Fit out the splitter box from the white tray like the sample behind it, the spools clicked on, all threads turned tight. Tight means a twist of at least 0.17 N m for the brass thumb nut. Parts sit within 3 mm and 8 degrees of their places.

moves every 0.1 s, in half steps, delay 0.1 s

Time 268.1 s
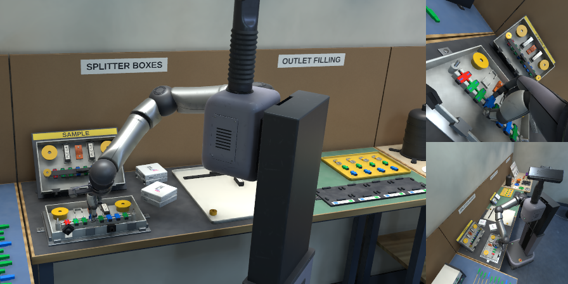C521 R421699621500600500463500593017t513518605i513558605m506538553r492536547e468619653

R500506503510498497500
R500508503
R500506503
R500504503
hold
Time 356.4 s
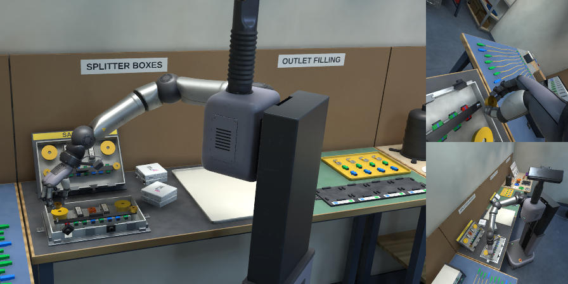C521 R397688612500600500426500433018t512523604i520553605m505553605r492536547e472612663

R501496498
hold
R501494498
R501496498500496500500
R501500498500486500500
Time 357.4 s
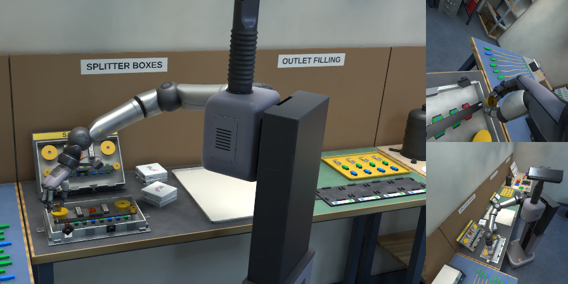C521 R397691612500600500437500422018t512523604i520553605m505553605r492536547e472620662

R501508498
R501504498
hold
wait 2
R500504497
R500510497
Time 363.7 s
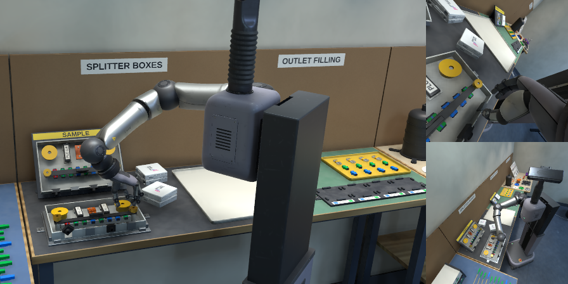C521 R446688622500600500586500551033t512517604i520562605m505562605r492533556e470614659

R526500557501412498500
R522498559500410500500
R520498562500410500500
R516498567500412500500
R515498571501414498500
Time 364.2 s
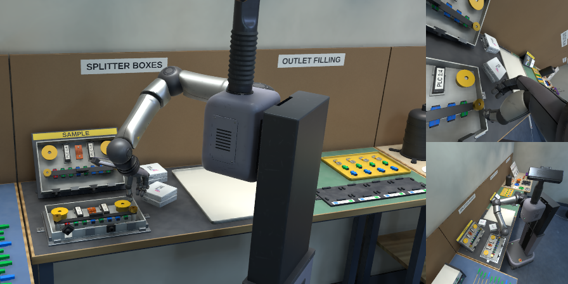C521 R451688635500600500536501593033t512517604i520562605m505562605r492533556e474605667

R514498570501418498500
R510498564500424500500
R507498552500438500500
R504498539500456500500
R503498522500474500500
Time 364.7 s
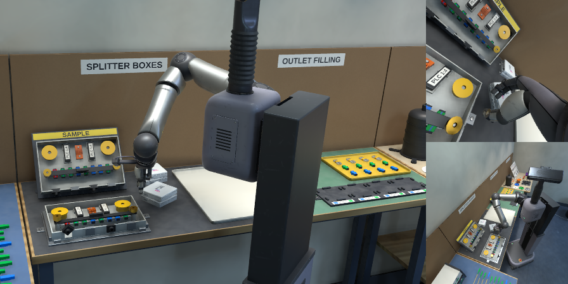C521 R453688648500600499485501599033t512517604i520562605m505562605r492533556e483597677

hold
hold
hold
hold
B501503502
B505513507
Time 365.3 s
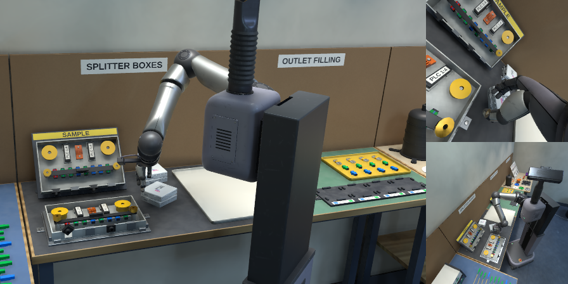C521 R453688650500600499480501598033t512517604i520562605m505562605r492533556e484596677

B510526515
B514539522
B517549528
B519554531
B520555531
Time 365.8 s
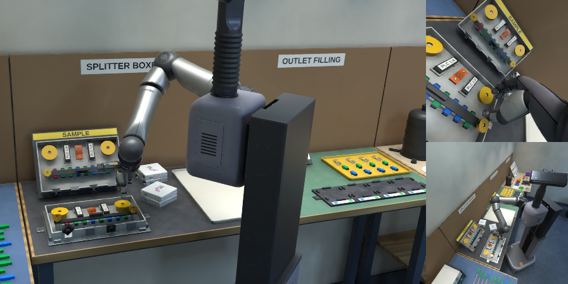C521 R437688633500600499473501596033t512517604i520562605m505562605r492533556e466596663

B519552530
B516545526
B512535520
B508522513
B503509506
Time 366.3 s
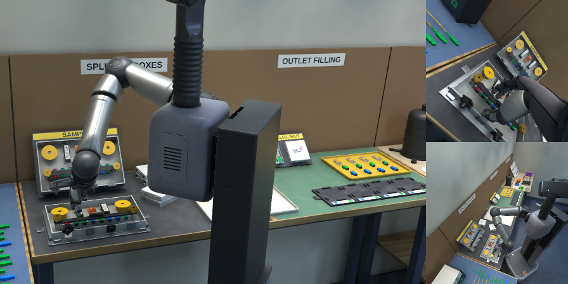C521 R411688602500600500463500593033t512517604i520562605m505562605r492533556e436596635

hold
hold
hold
hold
hold
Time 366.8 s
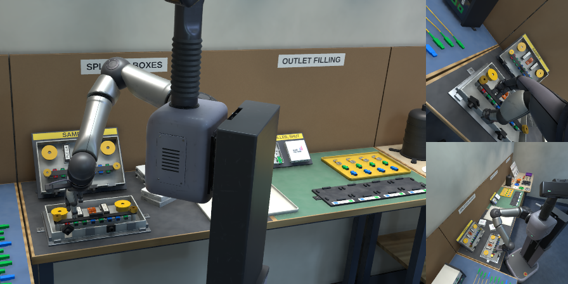C521 R411688602500600499463501593033t512517604i520562605m505562605r492533556e436596635

hold
hold
R497502498506502489500
R494506495512504479500
R487512490522508463500
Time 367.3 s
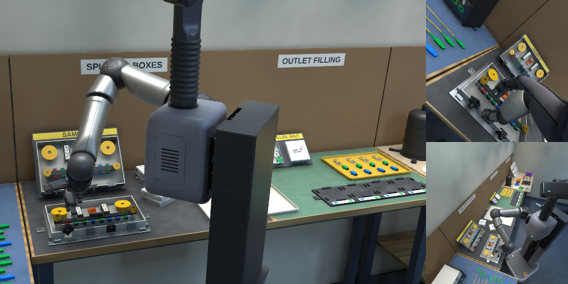C521 R410688601503600501463500593033t512517604i520562605m505562605r492533556e435596633

R484516488526510452500
R482520483532510441500
R482522483534512435500
R484522485536512436500e463562396
R486522486532512441500
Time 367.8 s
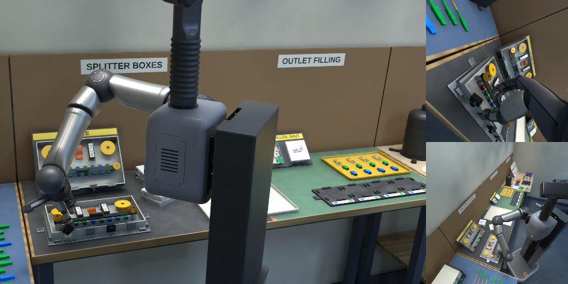C521 R408692600542589520469493595033t512517604i520562605m505562605r492533556e426606615

R487518487526510452500
R490514490520508462500
R495516493513504477500
R497520498
R501522498
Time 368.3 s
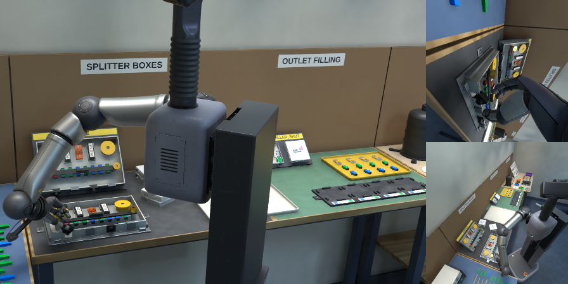C521 R407695598568567529472487595033t512517604i520562605m505562605r492533556e424618602

R500522500
R500520500
R500516500
R501512498
R503508500t500504500i500496500m500496500
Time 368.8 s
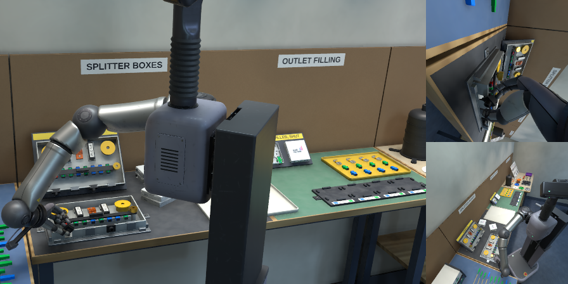C521 R406699598568567530472487595033t512517604i520562605m505562605r492533556e424622601

Rt500505500i500495500m500495500
Rt500505500i500495500m500495500
Rt500504500i500495500m500495500
Rt500504500i500495500m500495500
Rt500504500i500495500m500495500
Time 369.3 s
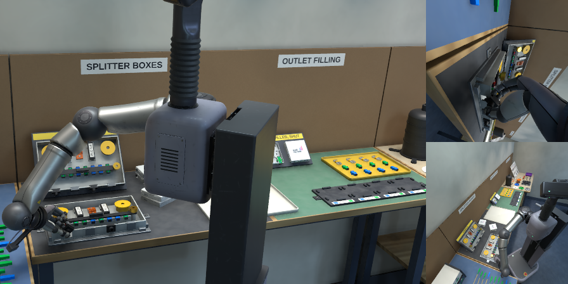C521 R407700598568567530472487595022t512522604i520556605m505556605r492533556e424622600

Rt500504500i500494500m500495500
Rt500504500i499500500m500495500
Rt501506498i499496498m500497498r500500499
Rt501513496i499493497m500495497r500500498
Rt502519493i499490496m500492495r500500497
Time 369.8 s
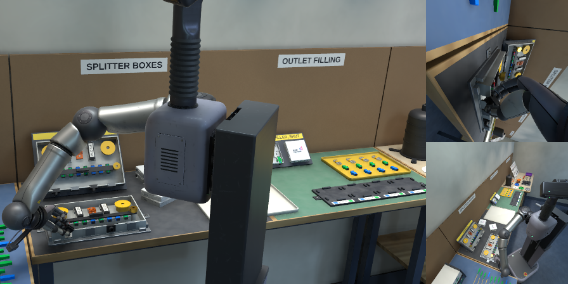C521 R406700598568567530472487595015t513525605i520553605m505552606r492533555e424622600

Rt501517494m500492496
Rt501517494i498490497m500491496r500500498
R500498497t501515495i498491498m500492497r500500498
R500496497t501514496r500500498
R500494497t501513496i499492498m499493497r500500498
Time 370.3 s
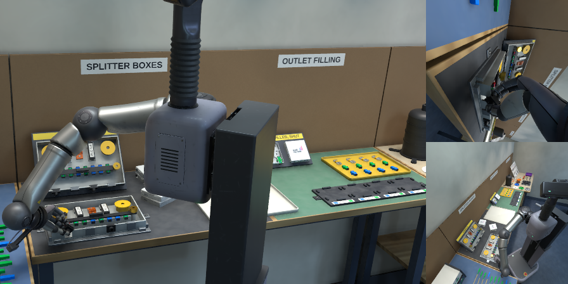C521 R407700598568567530472487595013t513526604i520552605m506552605r492534552e424622601

R501492498r500500498
R501488498t501512496r500500498
R501484498r500501498
R503482500496500505500
R504480501490498515500
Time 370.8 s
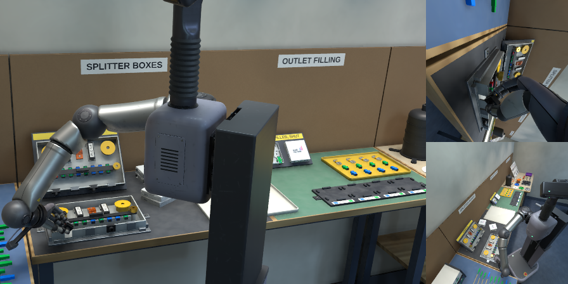C521 R406698598568567530472487595014t512526604i520552606m505552605r492534549e424620601

R505480504485494529500i499493498m500494498r500501499e499436540
R508484503478492544500
R509488505472490554500
R512492504467488561500r499501499
R512494504466488562500
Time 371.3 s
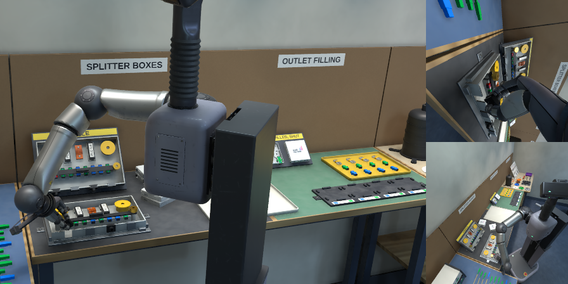C521 R407696599545587522469492595014t512526604i520552606m505552605r492535548e425605613

R515494504466488562500
R513496503469490555500e527466562
R512496502475492544500
R508500499481494531500
R504502498
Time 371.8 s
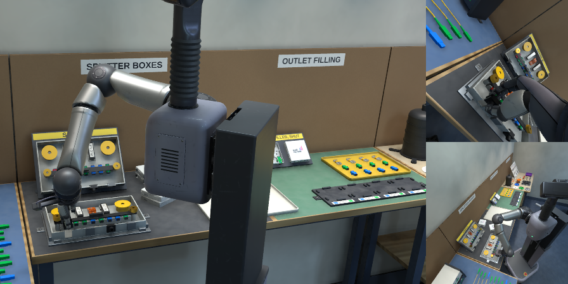C521 R408696599505600503464499593014t512526604i520552606m505552605r491536547e430598625

R501506498
hold
hold
R501500498
hold
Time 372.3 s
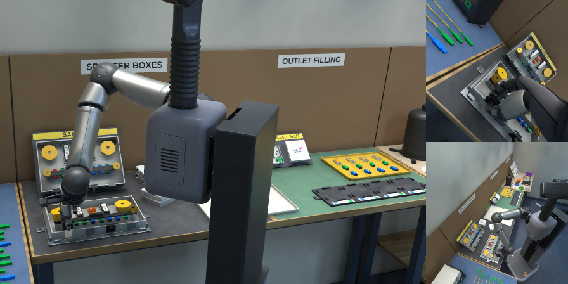C521 R408697599500600500463500593014t512526604i520552606m505552605r491536547e431598626

Rt502512497
hold
hold
R501502498505496507500
R503504500510494510500
R506506499510494510500
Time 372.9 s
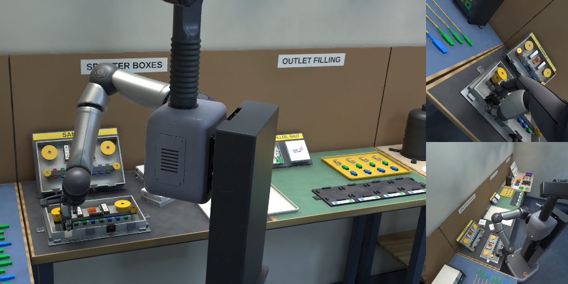C521 R408697599498600502461497592014t513525604i520552606m505551605r491536547e430598625

R504506501
R502504501
R499502502
R497500498
R498500496
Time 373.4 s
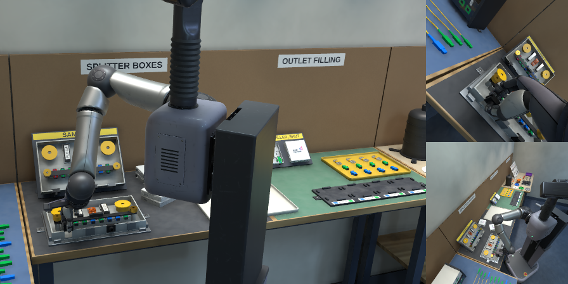C521 R408698600495600504460494591014t513525604i520552606m505551605r491536547e429599623

R499500494
R504500495
R504500498
R504500501
R503500502
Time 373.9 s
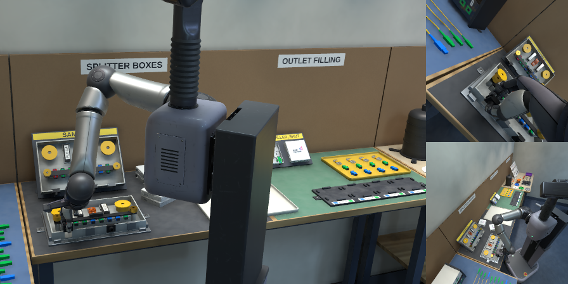C521 R408698599495600504460494591014t513525604i520552606m505551605r491536547e429599623

R499500502
hold
R497500498
R501500496
R502500494
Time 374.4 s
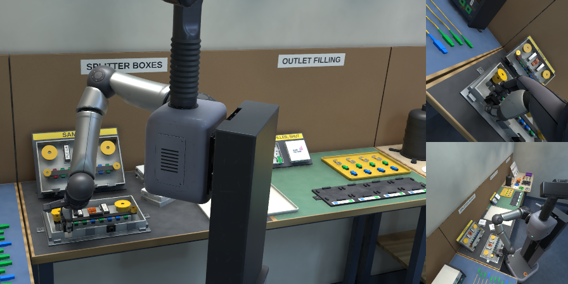C521 R408698599495600504460494591014t513525604i520552606m505551605r491536547e429600623

R502502497
R501502498
hold
R501500498
R501500498
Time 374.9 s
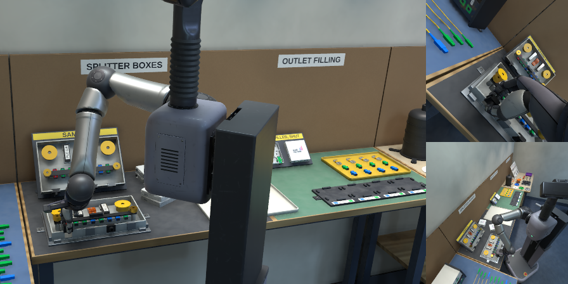C521 R408699599495600504460494591014t513526604i520552606m505552605r491536547e429600623

hold
hold
hold
R501508498
R501516498
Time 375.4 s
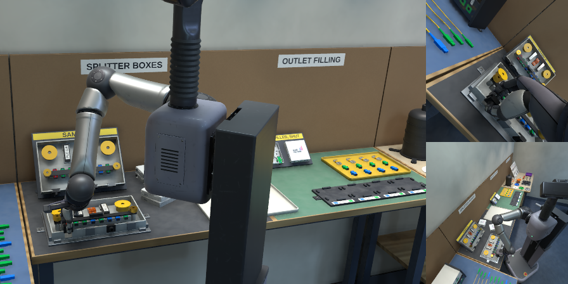C521 R408699599495600504460494591014t513526604i520552606m505552605r491536547e429600623

R501522498
R500522497t502509497i499495498m499496498
R500516497t501503499i500498499m500499499
R501510498t500499500i500501500m500501500
Rt500498500i500502500m500502500
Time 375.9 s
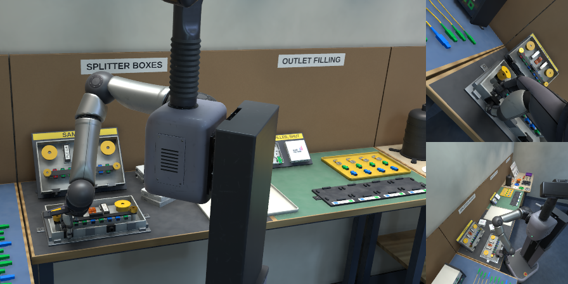C521 R408703599495600504460494591016t513525604i521553606m505553605r491536547e428604622

Rt500497500i500503500m500503500
Rt500496500i500504500m500504500
Rt500495500i500506500m500505500r500499504
Rt500497500i499504500m500504500
Rr501499504
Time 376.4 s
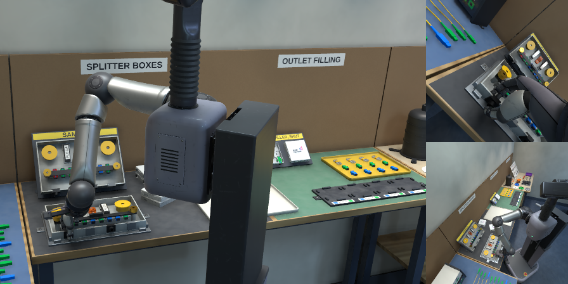C521 R408704599495600504460494591027t512519604i520559606m505558605r491535550e428604622

R501486498r501499504
R500462500r500499504
R497440500501490498500r500499504
R495426503501472498500
R488434506504450498500
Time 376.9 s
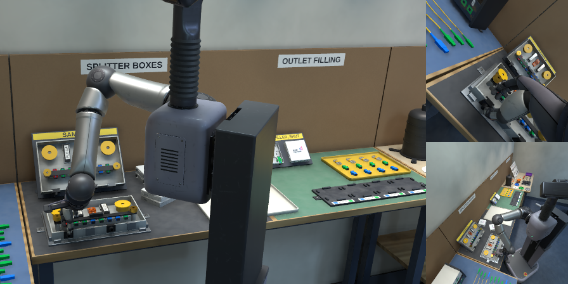C521 R407695600495600504455494589028t512519604i520559606m505559605r492534555e430596624

R480456509505432497500
R471478510504420495500t500495500i500505500m500506500
R467492512504414495500e529464531
R469496513502412494500e534470540
R476498517502412494500
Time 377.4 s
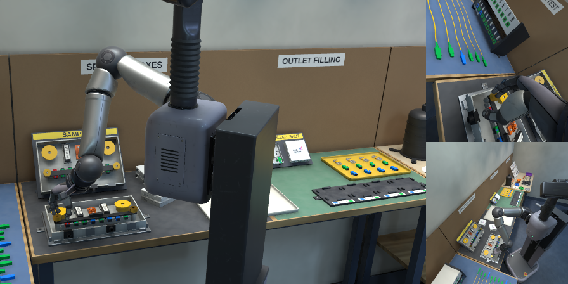C521 R401690602496600504414494550037t512515604i520564606m505565605r492534555e436586629

R488498518502414494500
R500498516501414496500
R507498513501412496500
R508498512501412496500
R503498512501412496500
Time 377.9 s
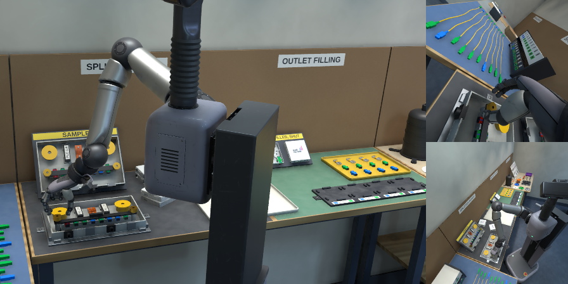C521 R401690606497600503401497488038t512514604i520564606m505565605r492534555e445582639

R496500512501412496500
R490500513500412497500
R489500514500412497500
R489500514501412496500
R488498516501412496500
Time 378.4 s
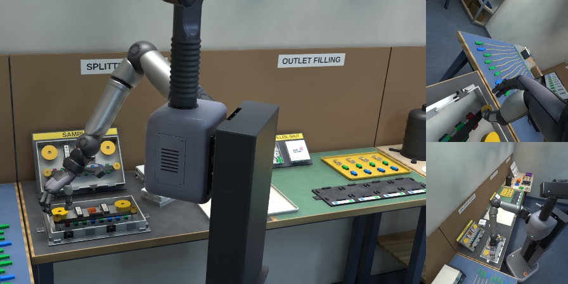C521 R399690608498600501429499430038t512514604i520564606m505565605r492534555e454589651

R488498516500414497500e510564526
R488498516500420497500e496558512
R491498511498430499500e487542500
R492498507498444499500
R496500502498462499500
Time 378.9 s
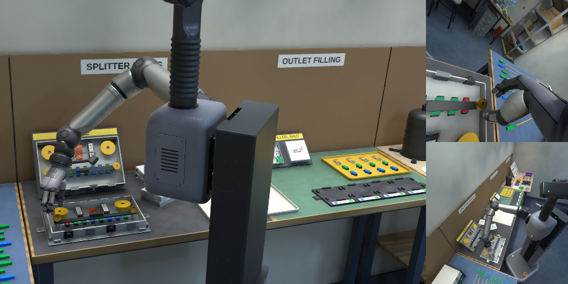C521 R396690612499600500477500403038t512514604i520564606m505565605r492534555e454600653

R498504499500480497500
R501506498
hold
R501502498500500500500
hold
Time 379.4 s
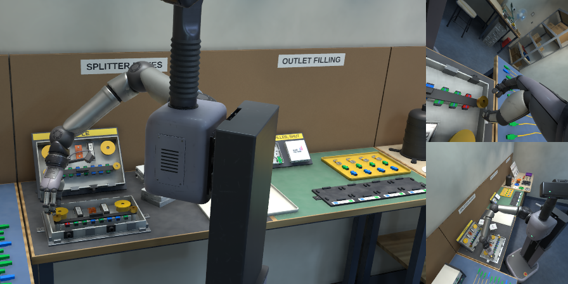C521 R396691612500600500486500401038t512514604i520564606m505565605r492534555e452602653

hold
R500498497
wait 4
R501498496
hold
hold
hold
R504502495
R508506493
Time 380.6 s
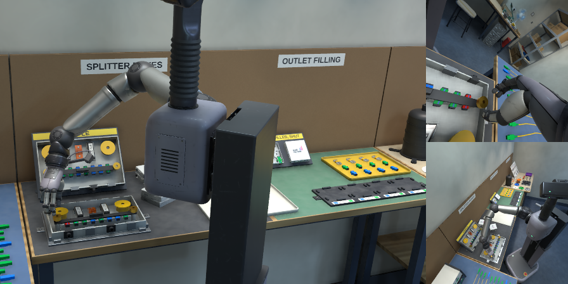C521 R396691612500600500486500401038t512514604i520564606m505565605r492534555e452602652

R509514495
R508520496
R505526497
R502526497t500505500i500495500m500496500
R501520496m500495500
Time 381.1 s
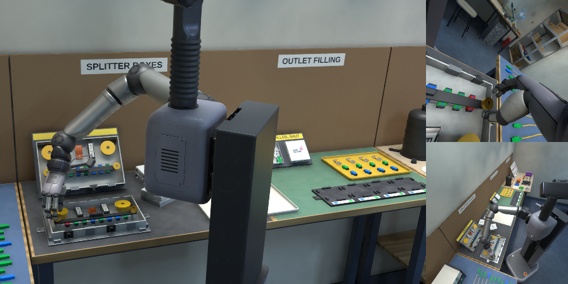C521 R397695611500600500486500401036t512515604i520564606m505564605r492534555e451604652

R500514497t500505500i500494500m500495500
Rt500504500i500494500m500495500
Rt500504500i500494500m500495500
Rt500504500i500494500m500495500
Rt500499500i500494500m500495500
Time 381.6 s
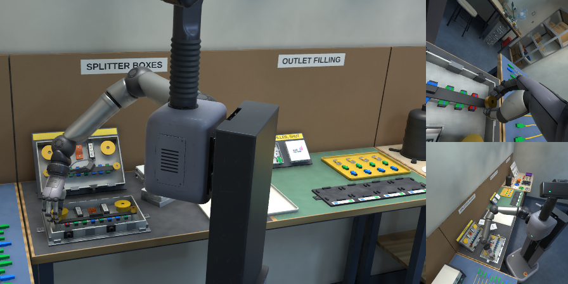C521 R397697611500600500486500401022t512521605i520555606m505556605r492534555e451606652

Ri500498500m500495500
Rm500495500
Ri500500499m500494500
Rt501504499i500495499m500498499
Rt501510498i499493498m500497497r500500498
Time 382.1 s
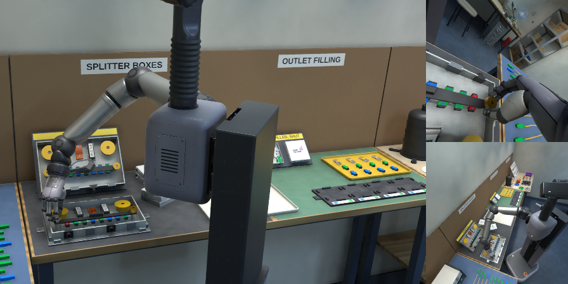C521 R397697611500600500486500401020t512519604i520553606m505552606r492534555e451606652

Rt501514497i499491498m500495497
Rt501512498i499493498r500500497
Rt501509498i499494498m500496498
R501498498m500495498r500500498
R502498501t501509498r500500498
R502498501500512500500r500500498
R502500501500536500500t501510498i498493498r500500498
R503500500500570500500t501511498i498492498m499494498r500500498
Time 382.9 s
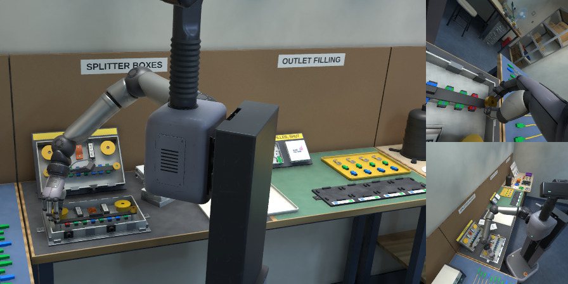C521 R397697611500600500482500402018t512521604i521552606m506552605r492534551e452605653

R503500500500604500500t502513497i498491497m499493497r500501498
R502500497500630500500r500501498
R501500496500644500500
R501500498500648500500t503514496r500501499e447432438
R502500501502650501500t504515496i499493498m500494498r500501499
